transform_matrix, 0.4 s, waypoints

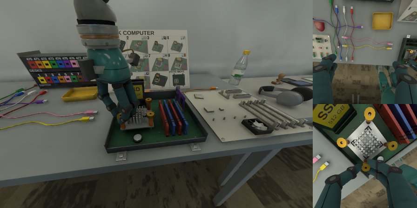R 411 49 74, 0 0 -100, -63 -78 0, 14, tips 0 -16 145, 12 14 147, -12 14 147. L 511 372 313, 0 1 -100, 0 -100 -1, 126, tips 0 75 145, 12 -74 147, -12 -74 147. Base. Head -8 33. Camera 196 -13 235, 83 -12 -54, -14 -99 0
right matrix: 0.778 -0.629 0.004 0.411 -0.629 -0.778 -0.002 0.049 0.004 -0.001 -1.000 0.074; gripper: 0.014; thumb: 0.000 -0.016 0.145; index: 0.012 0.014 0.147; middle: -0.012 0.014 0.147
left matrix: 1.000 -0.002 0.002 0.511 -0.002 -1.000 0.006 0.372 0.002 -0.006 -1.000 0.313; gripper: 0.126; thumb: 0.000 0.075 0.145; index: 0.012 -0.074 0.147; middle: -0.012 -0.074 0.147
base: 0.000 0.000 0.000
head: -0.141 0.575

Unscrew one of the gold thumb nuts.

right matrix: 0.039 -0.999 0.011 0.412 -0.999 -0.039 -0.001 0.047 0.002 -0.011 -1.000 0.074; gripper: 0.018; thumb: 0.000 -0.017 0.144; index: 0.012 0.018 0.147; middle: -0.012 0.018 0.147
left matrix: 1.000 -0.002 0.002 0.511 -0.002 -1.000 0.005 0.372 0.002 -0.005 -1.000 0.313
